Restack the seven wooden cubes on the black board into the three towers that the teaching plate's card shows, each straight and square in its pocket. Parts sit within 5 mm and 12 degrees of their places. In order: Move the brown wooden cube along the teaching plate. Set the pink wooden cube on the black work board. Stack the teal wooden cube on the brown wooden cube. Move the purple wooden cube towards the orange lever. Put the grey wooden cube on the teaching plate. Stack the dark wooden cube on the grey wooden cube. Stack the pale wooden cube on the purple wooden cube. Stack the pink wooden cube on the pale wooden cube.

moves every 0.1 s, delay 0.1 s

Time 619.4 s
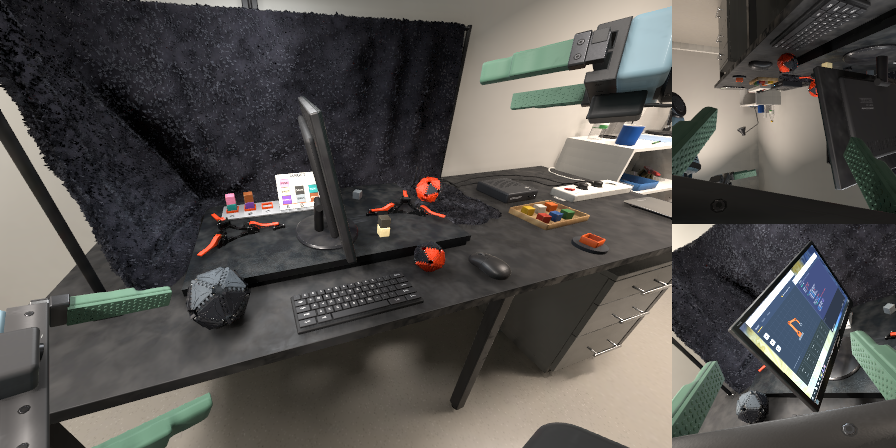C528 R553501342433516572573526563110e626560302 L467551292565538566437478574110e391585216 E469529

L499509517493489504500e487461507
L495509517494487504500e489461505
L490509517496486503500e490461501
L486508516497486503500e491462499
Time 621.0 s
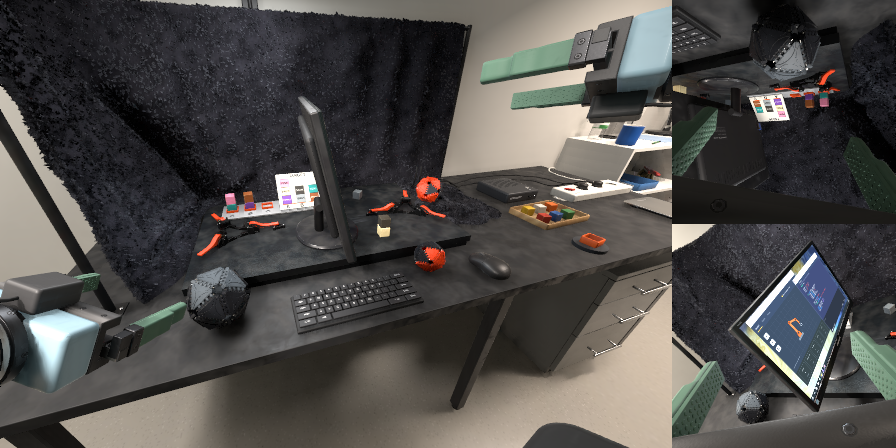C528 R553500342433516572573526563110e626559302 L438557313505548588404478517110e380532211 E469529

L493498501e500495497
L497500500500499500500e500499499
Le500500500
hold
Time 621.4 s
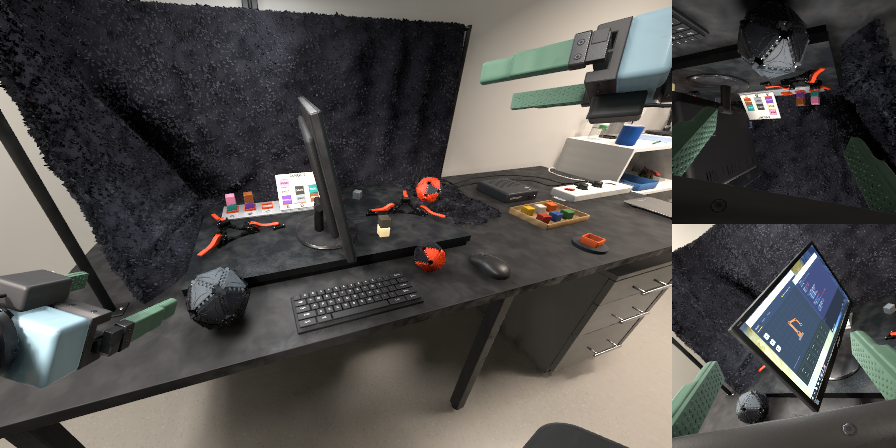C528 R553500342433516572573526563110e626559302 L435556313502547588403478514110e380530210 E469529

hold
B502499500
B508495499
B517489498
L500501503 B526483496
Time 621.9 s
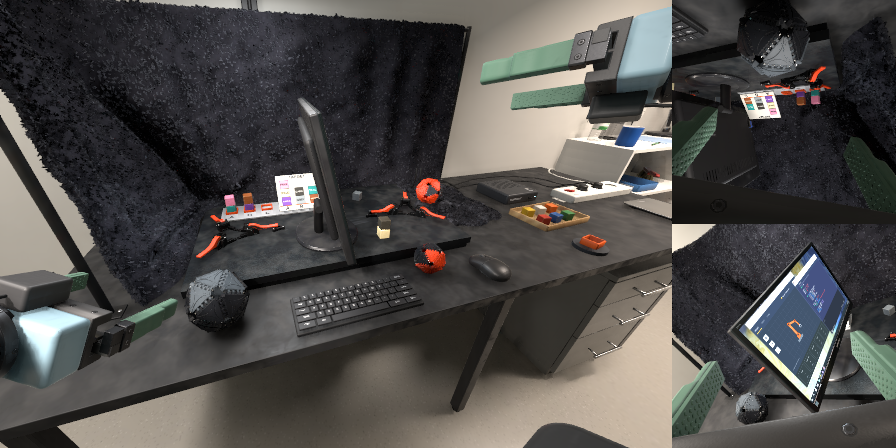C528 R553500342433516572573526563110e626560302 L436556313503547588403478514110e380530209 E469529

B534477495
B540473494
B545470494
B549467494
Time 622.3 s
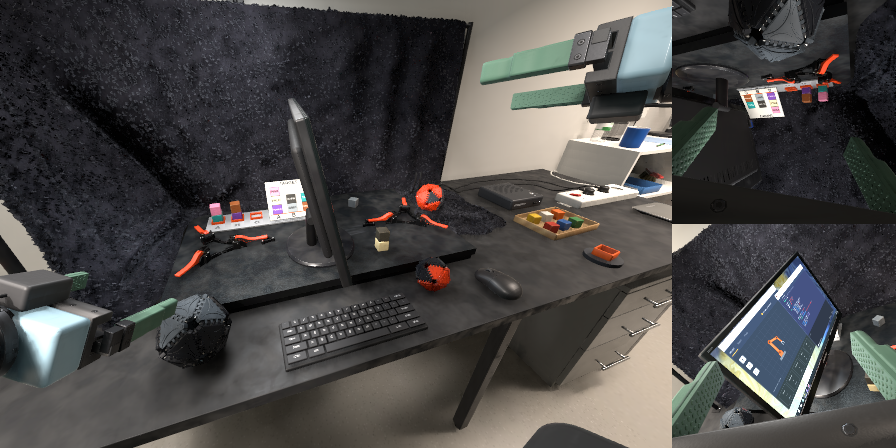C528 R553500342433516572573526563110e626560300 L436556313503547588404478514110e379530207 E469529

B552465493
B553465492
B553465493
B551466493
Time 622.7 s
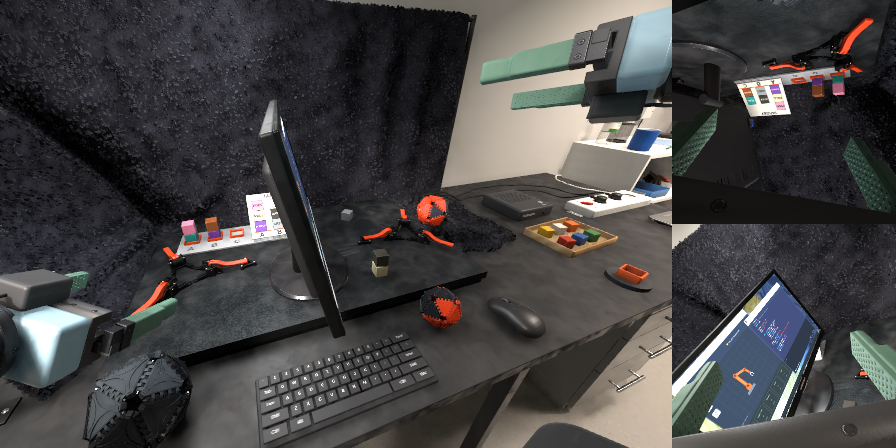C529 R553501342433517572573526563110e626559299 L436556313503547588404478514110e379530206 E469529

B547469493
B542472494
B537476495
B530480496
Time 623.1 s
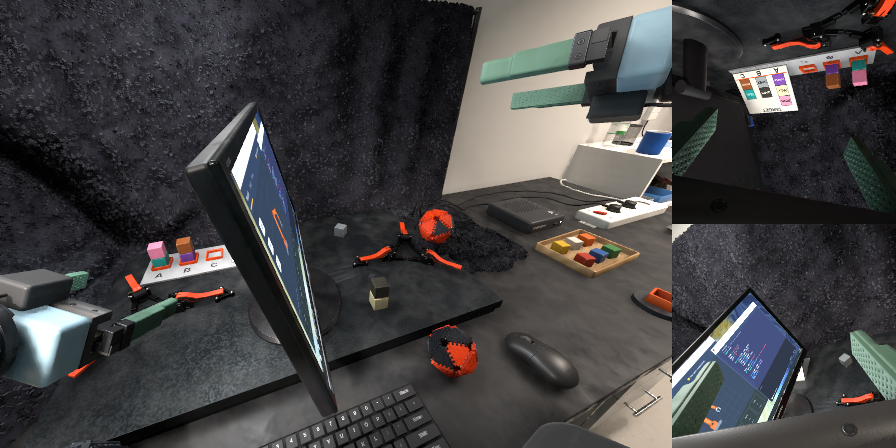C529 R553501342433517572573526563110e626559300 L436556313502547588403478514110e380530207 E469529

B522486497
B513492498
hold
hold
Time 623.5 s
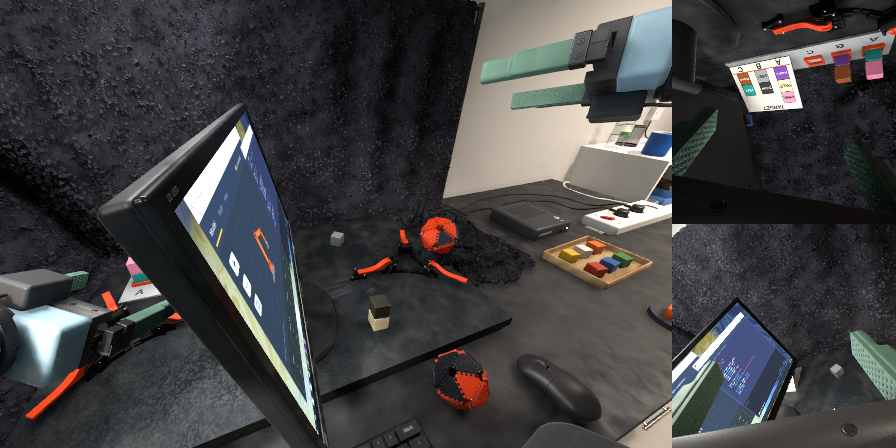C529 R553501342433517572573526563110e626559301 L436556313502547588403478514110e380529209 E469529

hold
hold
hold
hold
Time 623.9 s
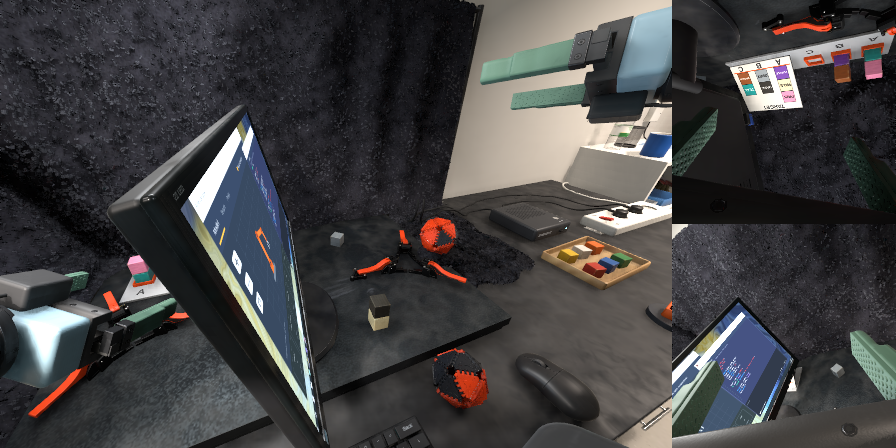C528 R553501342433516572573526563110e626559302 L436556313503547588404478514110e380530210 E469529

hold
L497502512498496500460
L493505526496492500460
L491508536494489499460e516495533
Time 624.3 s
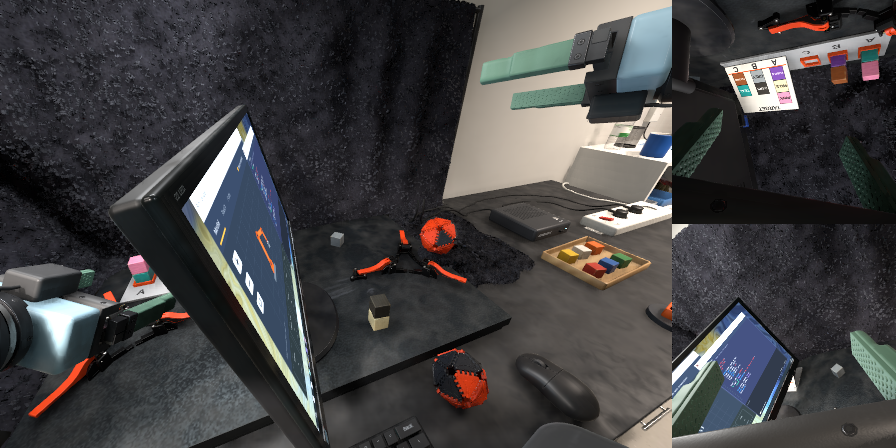C528 R553500342433516572573526563110e626560302 L435557317499549587403479511094e381529212 E469529

L489509542494487498471e520496537
L487509546495487497500e523499538
L485511548496488496500e523503535
L482512547498489495500e522508532
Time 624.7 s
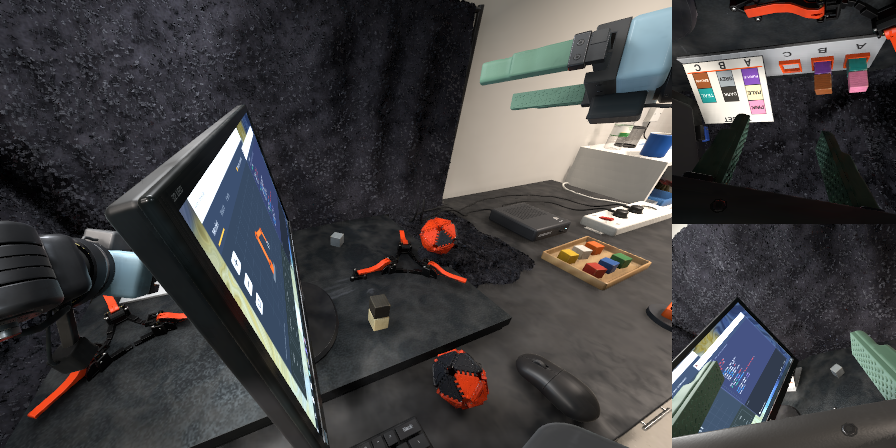C528 R553500342433517572573526563110e626559302 L429560336486557581402483495058e389528228 E469529

L478514546500489495500e521513528
L474516543501489495500e521516527
L471518540501490495500e521517525
L469518537502490495500e521517522
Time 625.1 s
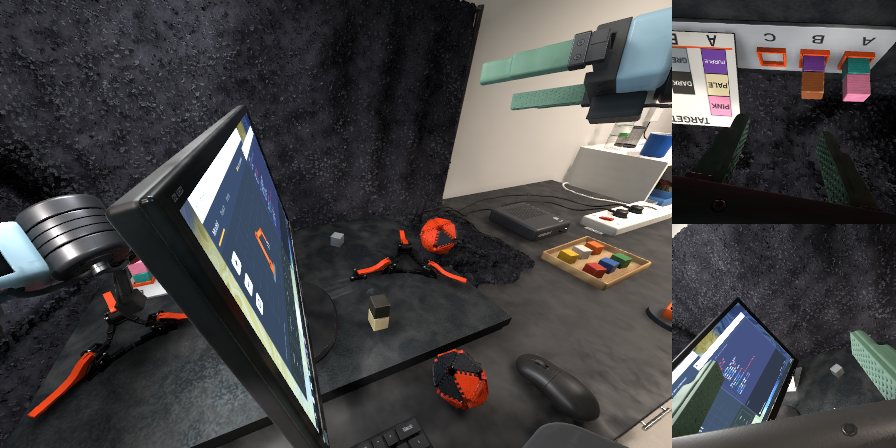C528 R553501342433517572573526563110e626559302 L419567356478559578403491479058e399533241 E469529

L470517534503490495500
L475513528503492496500
L482510521503495498500
L490505512503497499500
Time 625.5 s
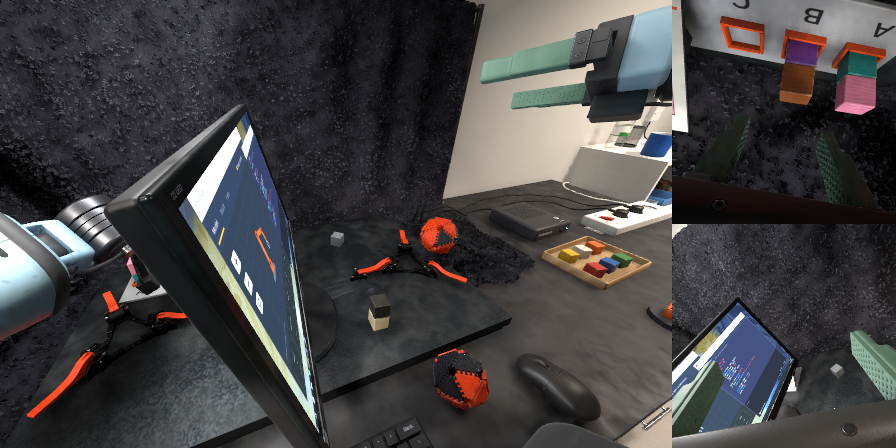C528 R553500342433517572573526563110e627559302 L408574369472559576406499466058e409540250 E469529

L496501504
hold
hold
L499506501500498501494
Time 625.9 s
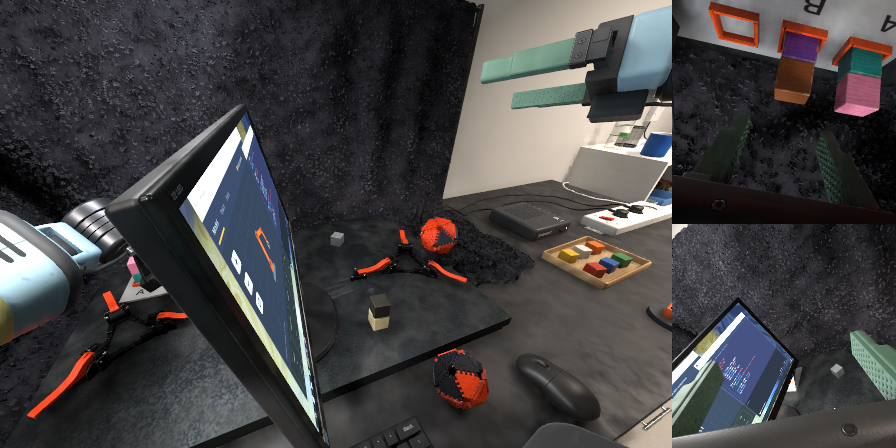C528 R553500342433516572573526563110e626559302 L406575371471557577406500465058e411542252 E469529

L499512502500497501500
L499515503500496500500
L498514504500496500500
L499514503
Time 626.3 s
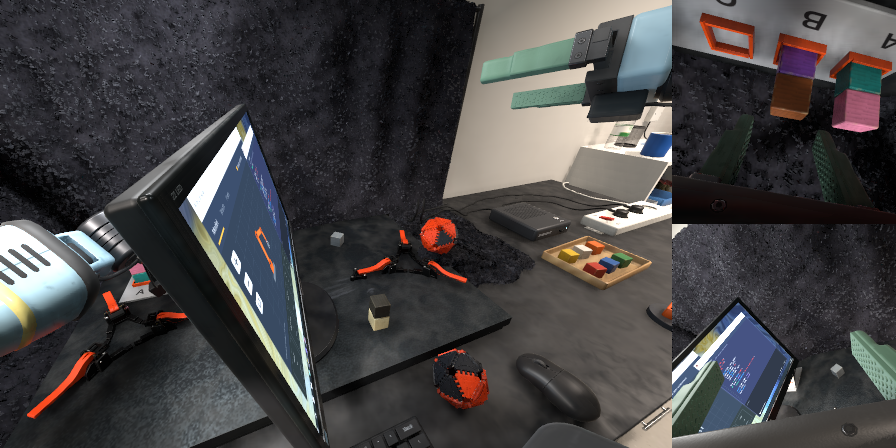C528 R553500342433516572573526563110e626559302 L406580372467557575408500460052e414544254 E469529

L499511502
L499508501
L500506501
hold
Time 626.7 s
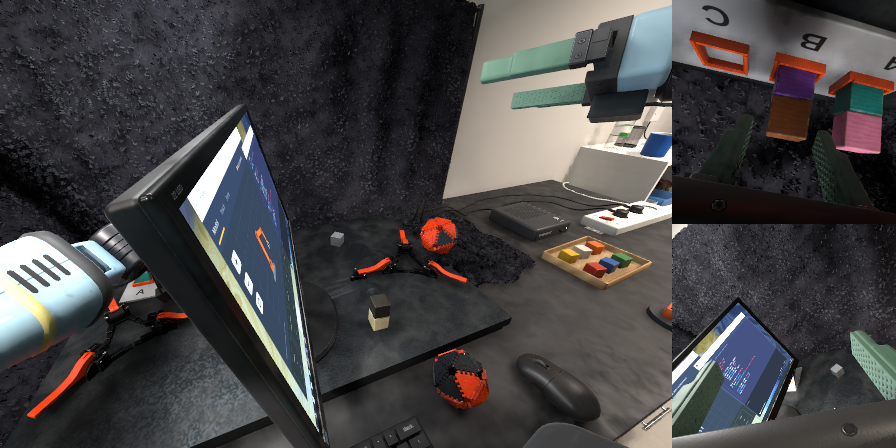C528 R553500342433516572573526563110e627559302 L405584373466557575409500459052e416547255 E469529

hold
L499499500500500500472
hold
L500500500
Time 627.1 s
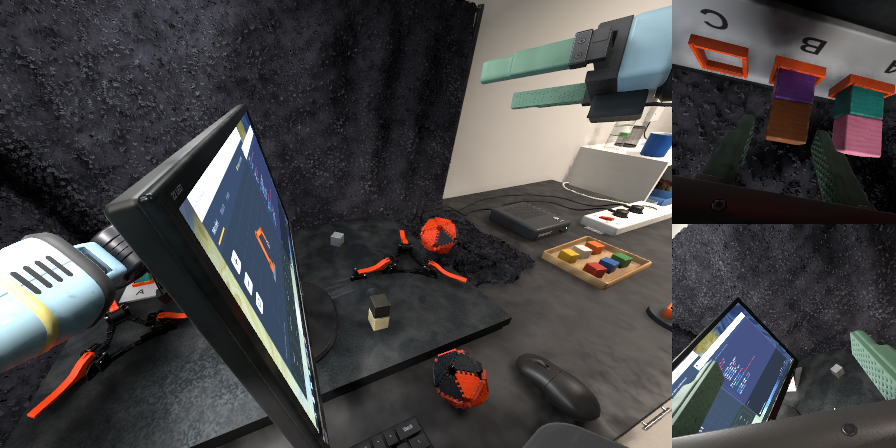C528 R553500342433516572573526563110e626559302 L405584373466557575409500459043e416548255 E469529

hold
hold
hold
L500500500500500500494
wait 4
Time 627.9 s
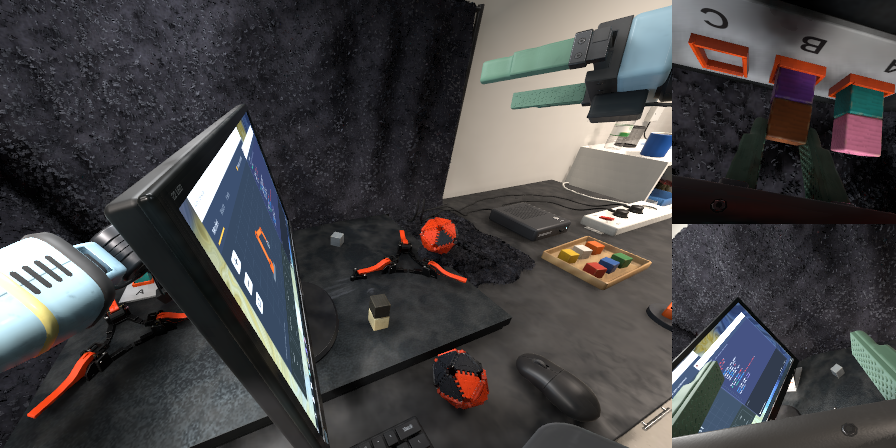C528 R553500342433516572573526563110e626559302 L405584373466557575409500459029e416548255 E469529

L500495500
L501489501
L507488503500501500500
L514493505
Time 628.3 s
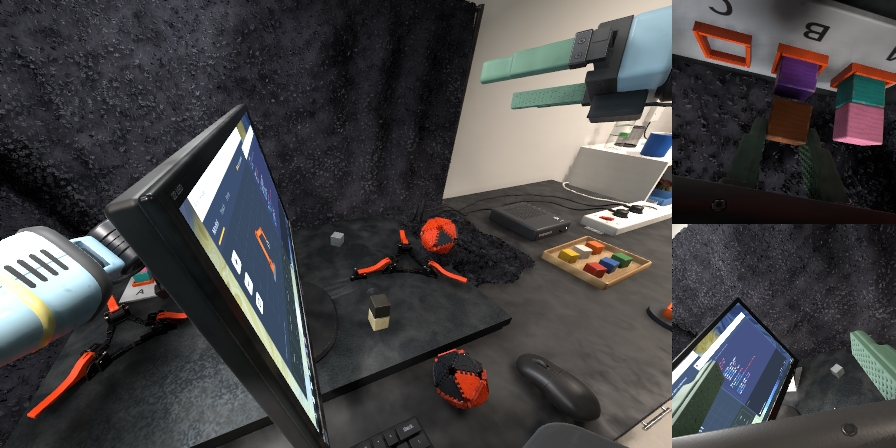C528 R553500342433516572573526563110e627559302 L406581374466557575409500459029e416547255 E469529

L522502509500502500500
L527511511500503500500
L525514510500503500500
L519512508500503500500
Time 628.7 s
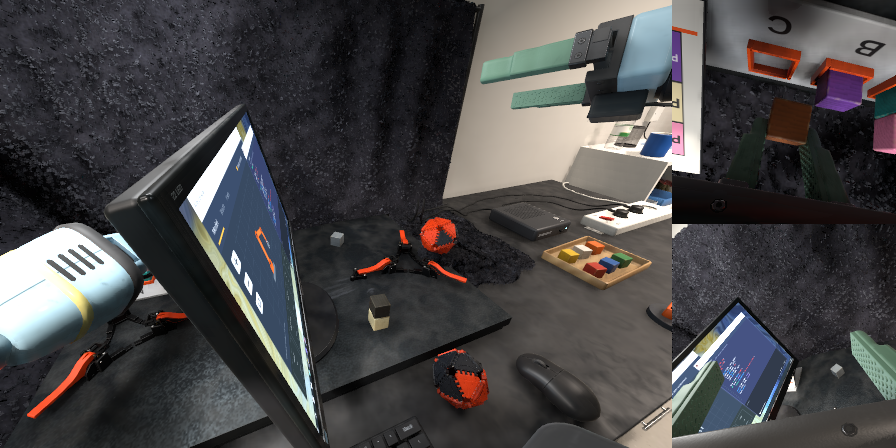C528 R553500342433516572573526563110e626559302 L416584377469558576407500463029e422547259 E469529

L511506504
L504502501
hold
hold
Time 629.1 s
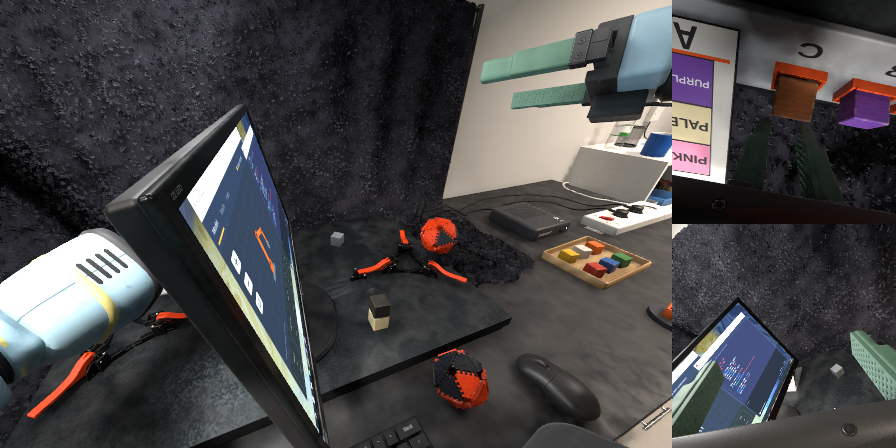C528 R553500342433516572573526563110e627559302 L419586379471557576406500465023e427549260 E469529

hold
hold
hold
L500500500500500500521
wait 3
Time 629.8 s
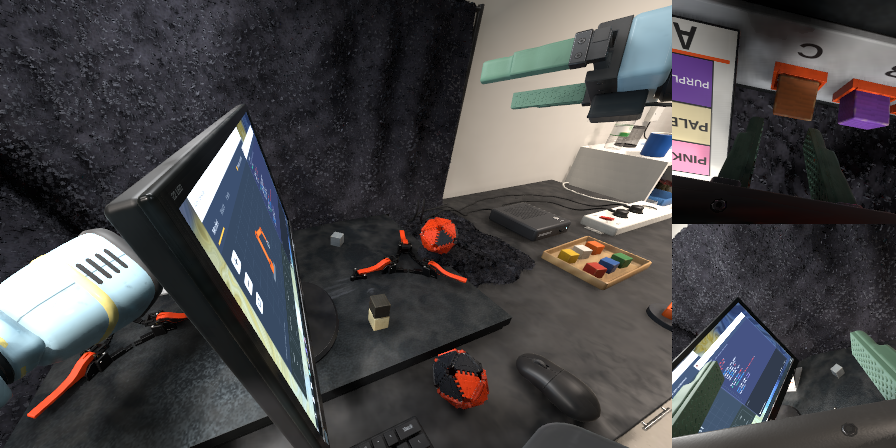C528 R553500342433516572573526563110e626559302 L420586379471558576406500465043e427549260 E469529

L500501500
L500503500499500499500
L499506499498499499500
L499508499497499499500
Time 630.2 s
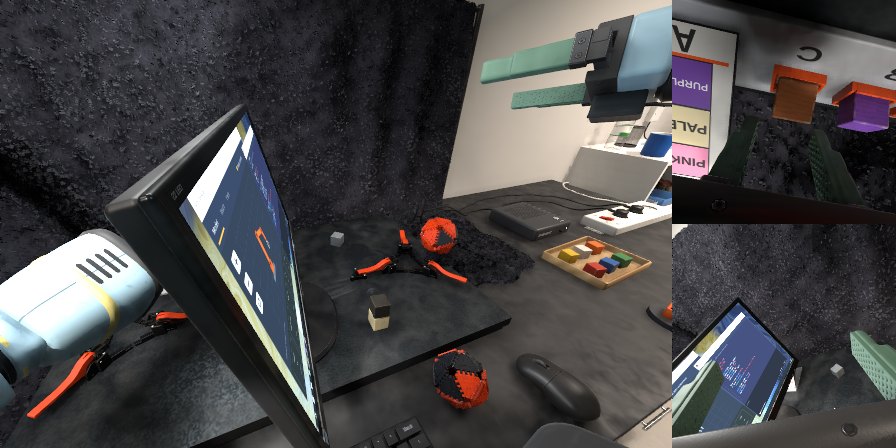C528 R553500342433516572573526563110e626559302 L419587379471559576407500464044e427550260 E469529

L500510500
L501509500
L500507500
L499505500
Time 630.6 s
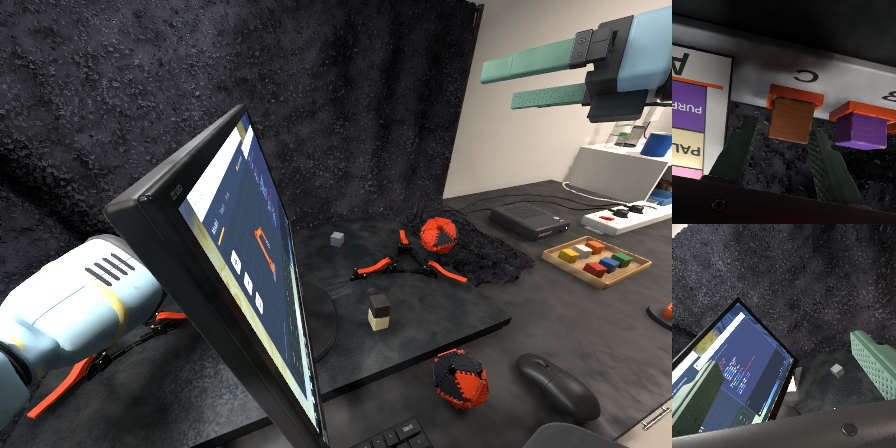C528 R553500342433516572573526563110e626559302 L419591379471560574407500464044e429552261 E469529

L500504500
hold
hold
L500500500500500500478
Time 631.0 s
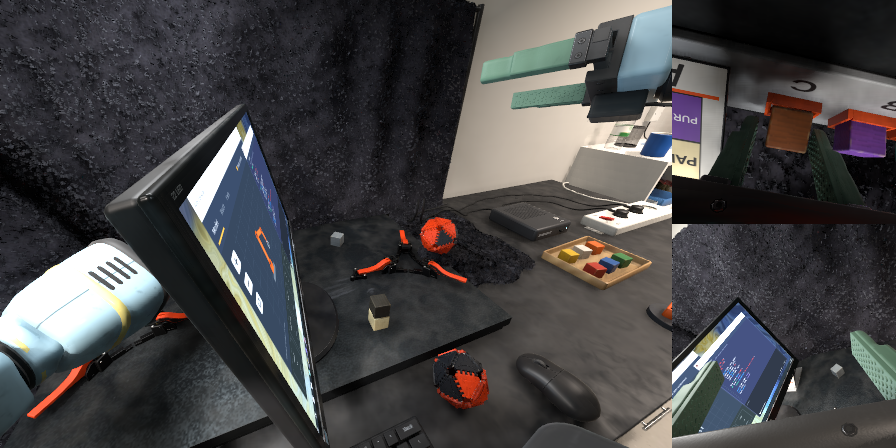C528 R553500342433516572573526563110e626559302 L419592379471560574407500464044e429552261 E469529

hold
hold
hold
hold
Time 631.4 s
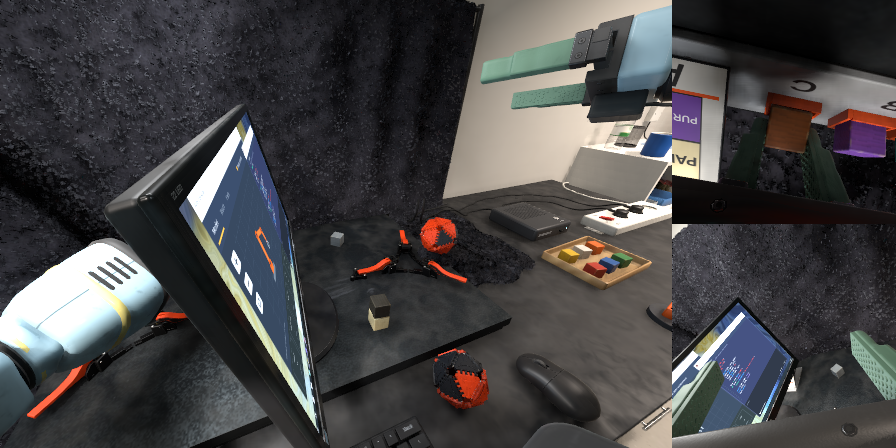C528 R553500342433516572573526563110e626559302 L419592379471560574407500464029e429552261 E469529

L500500500500500500492
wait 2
L500497500501500500500
L500494500503500501500
L500493500508500503500
L500494500512501505500
L500497500513501505500
